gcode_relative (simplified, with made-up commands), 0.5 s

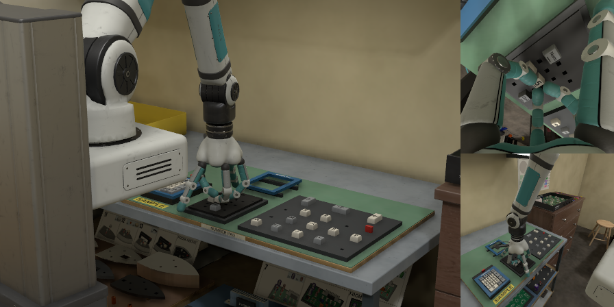R 500 154 35, 0 0 -100, 10 -100 0, 16, tips 0 -14 131, 99 -32 140, 10 14 133, -9 14 133, -96 -31 142. Base. Camera -658 -990 640, 69 66 -29, 69 -72 0

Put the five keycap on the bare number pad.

G91 G1 X-0.4 Y0.0 Z8.0 A0.0 B0.0 C0.0 S19.1
M100 (thumb) 0.0 -3.0 0.9
M100 (index) 1.0 -0.5 -0.1
M100 (middle) 2.5 3.3 1.3
M100 (ring) -2.0 3.4 1.6
M100 (little) -1.1 -0.5 -0.6
